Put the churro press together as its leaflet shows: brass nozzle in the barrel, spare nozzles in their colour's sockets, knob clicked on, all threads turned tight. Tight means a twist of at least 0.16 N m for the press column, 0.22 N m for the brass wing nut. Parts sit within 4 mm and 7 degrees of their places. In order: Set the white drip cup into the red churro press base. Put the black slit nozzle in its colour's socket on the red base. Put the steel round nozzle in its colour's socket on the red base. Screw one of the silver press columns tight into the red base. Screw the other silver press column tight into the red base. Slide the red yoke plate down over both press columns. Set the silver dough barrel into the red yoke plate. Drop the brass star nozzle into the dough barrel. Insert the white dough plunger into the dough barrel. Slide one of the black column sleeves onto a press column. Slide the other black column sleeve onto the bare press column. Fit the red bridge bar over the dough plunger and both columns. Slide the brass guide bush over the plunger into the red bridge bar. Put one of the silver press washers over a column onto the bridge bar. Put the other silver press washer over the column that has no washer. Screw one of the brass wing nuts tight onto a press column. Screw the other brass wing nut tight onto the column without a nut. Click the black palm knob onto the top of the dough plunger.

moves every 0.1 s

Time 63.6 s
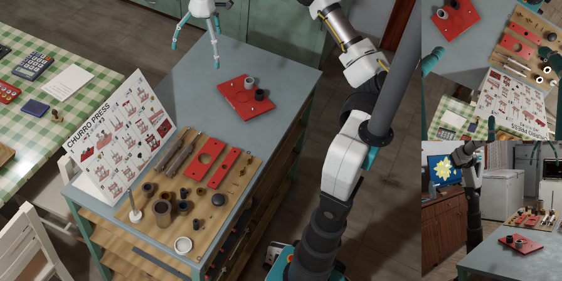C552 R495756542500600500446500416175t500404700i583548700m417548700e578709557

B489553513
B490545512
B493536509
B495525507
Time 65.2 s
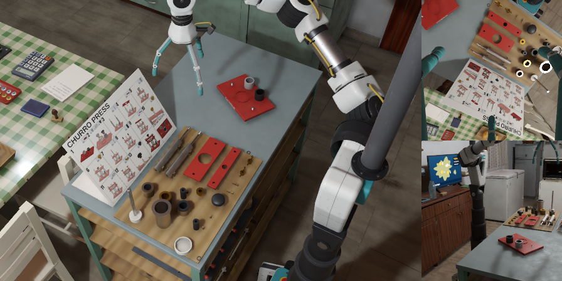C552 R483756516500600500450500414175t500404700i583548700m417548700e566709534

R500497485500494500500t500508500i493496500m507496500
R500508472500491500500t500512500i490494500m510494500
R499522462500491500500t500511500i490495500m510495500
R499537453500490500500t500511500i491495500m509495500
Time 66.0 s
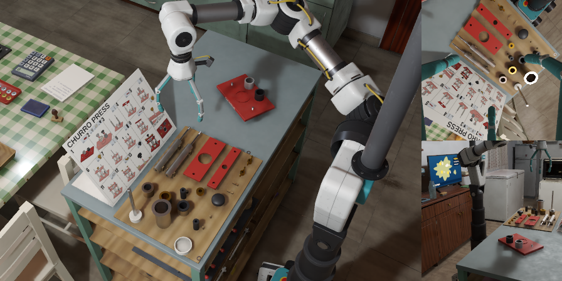C552 R482774493500600501469501405125t500432700i560534700m440534700e560716533

R499550446499488500500t500511500i490495500m510495500
R500550445499488500500t500511500i490495500m510495500
R500550446499488500500t500511500i490495500m510495500
R500550446500488500500t500511500i490494500m510494500
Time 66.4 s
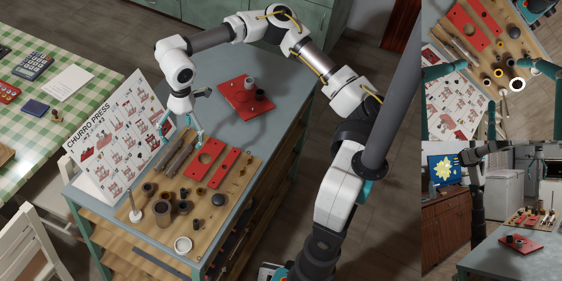C552 R481791476500600500482500402095t500447700i547527700m453528700e552722529

R499550445500488500500t500510500i490494500m510494500
R499550445500488501500t500511498i487492498m513492498
R499549446499488501500t500501500i499499500m501499500
R499550446499488500500t500499500i501500500m499500500
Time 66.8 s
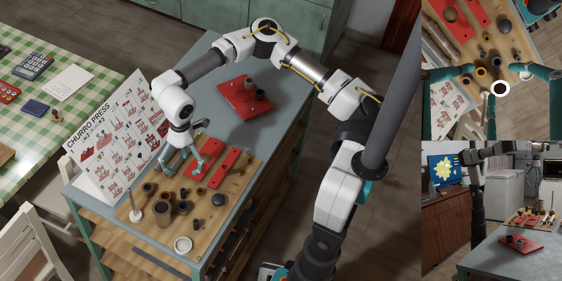C552 R481807459500600501495501400068t500459699i535520699m465520699e542730522

R499550446499488500500
R499550446500488500500e473525467
R499550446500488501500e475525466
R499550446500488501500e476525463
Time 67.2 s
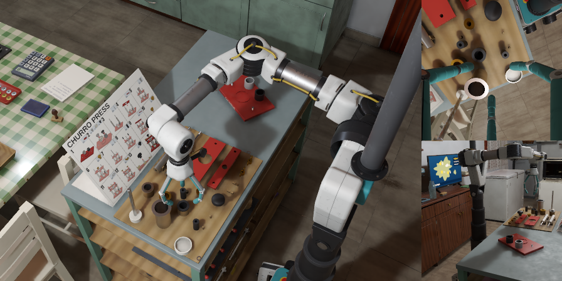C552 R480824442501600500509500400073t500457699i537521699m463521699e533738511

R499550446500488501500e477529461
R499550450500488500500
R500548455500489500500
R500545467500492500500
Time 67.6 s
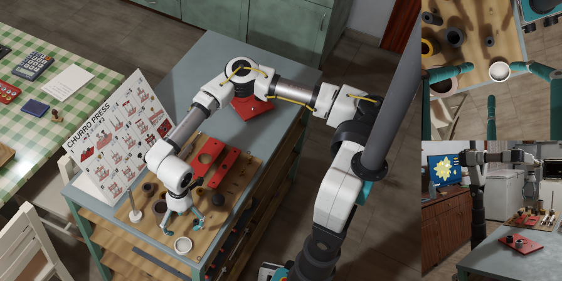C552 R479841425501600500522500402073t500457699i537521699m463521699e526747498

R501538479
R501525490
hold
R500503498499500501500
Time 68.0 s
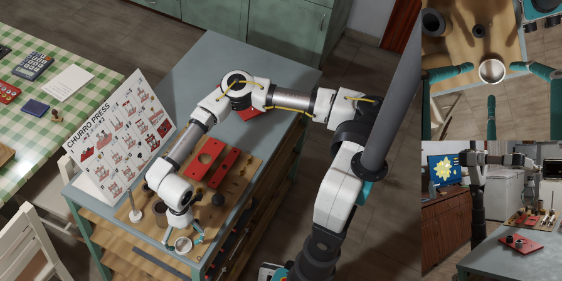C552 R479851420501600501526500403073t500457699i537521699m463521699e524754493

hold
hold
hold
hold
hold
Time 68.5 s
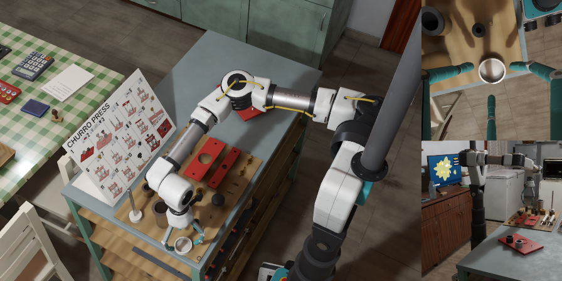C552 R479851420500600500526500403073t500457699i537521699m463521699e524754493

R501499498
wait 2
R501505498
R501512498
R501519498
R500523498
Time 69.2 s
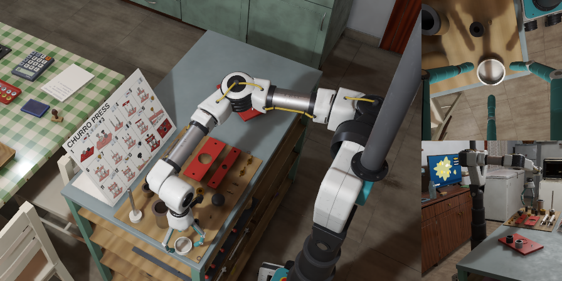C552 R479854420500600500526500403073t500457699i537521699m463521699e524756493

R500521498
R500518498
hold
R501505499
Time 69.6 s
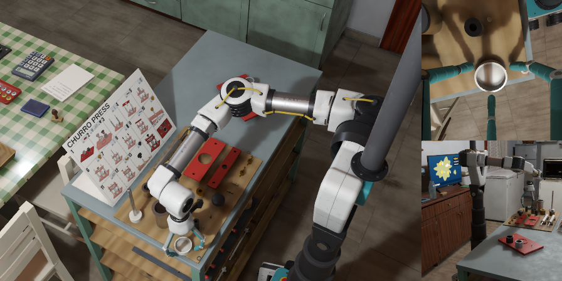C552 R479860419500600500526500403073t500457699i537521699m463521699e524760491

hold
Rt500503500i498499500m502499500
Rt500505500i496498500m504498500
Ri496498500m504498500
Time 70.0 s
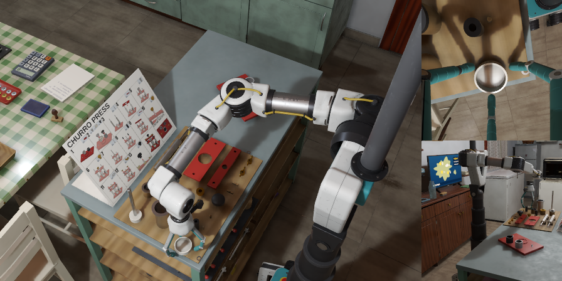C552 R479861419500600500526500403068t500460699i536520699m464520699e524760491

Rt500505500i496498500m504498500
Rt500505500i496498500m504498500
Rt500505500i496498500m504498500
Rt500505500i496498500m504498500
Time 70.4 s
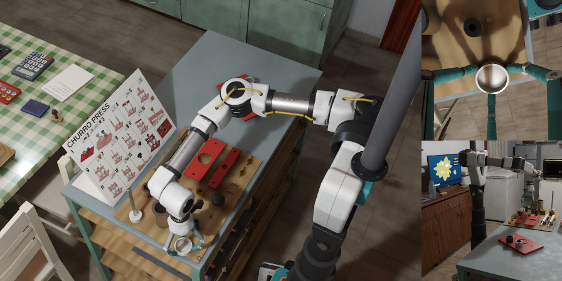C552 R479861420500600500526500403056t500467699i530518699m469518699e524760491

Rt500499500i496498500m500500501
Rt500503499i495497499m505497499
Rt500510498i487492497m514492497
Rt500517496i480488495m522488494
Rt500517496i479488494m521488494
hold
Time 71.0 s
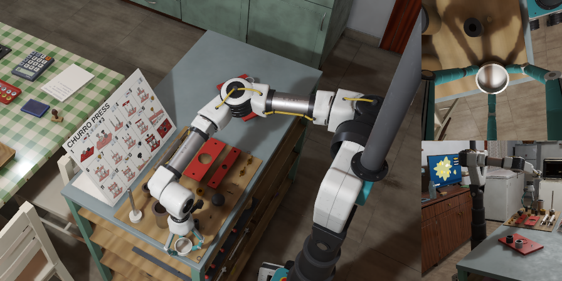C552 R479861420500600500526500403053t500468699i529517699m471517699e524760492

Rm520487494
Ri480487494
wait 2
R500490499
R500480499
R501467501
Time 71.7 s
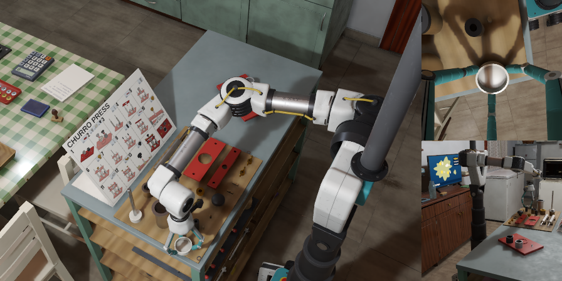C552 R479859420500600500526500403053t500468699i529517699m471517699e524758492

R502458504500501500500
R506453516500503500500
R511452531
R516462548500504500500
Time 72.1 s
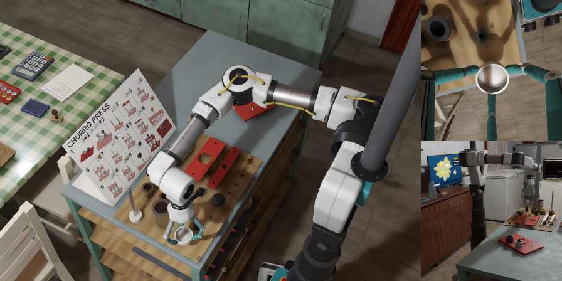C552 R480845424500600500524500403053t500468699i529517699m471517699e526750498

R520476560
R523489567500503499500
R524497569500503499500
R524501569501503499500
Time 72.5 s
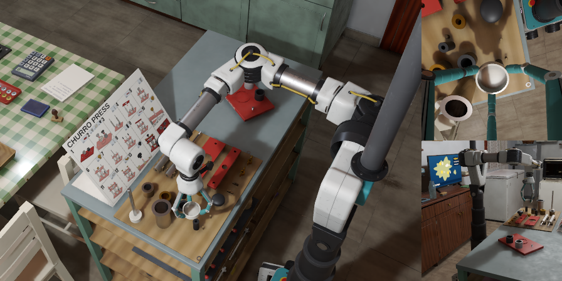C552 R487839444500600499520499402053t500468699i529517699m471517699e536745517

R523503569501503499500e543497552
R523504569501503499500e545496548
R523504569500503499500e549497547
R524504569500503499500
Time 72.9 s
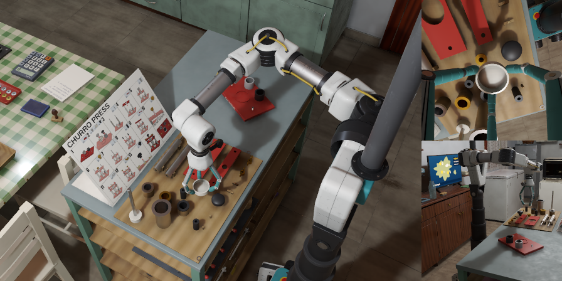C552 R495840467500600499517499401053t500468699i529517699m471517699e551744533

R523503569501503500500
R524504569501503500500
R523504569501503500500
R523503569501503499500
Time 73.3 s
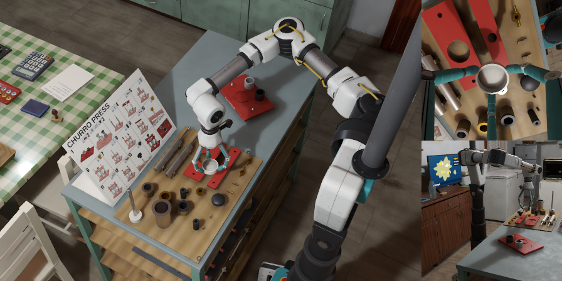C552 R502842490500600500514500401053t500468699i529517699m471517699e568744545

R523503569501503499500
R524503569
R524503569500503500500
R524503569500503500500
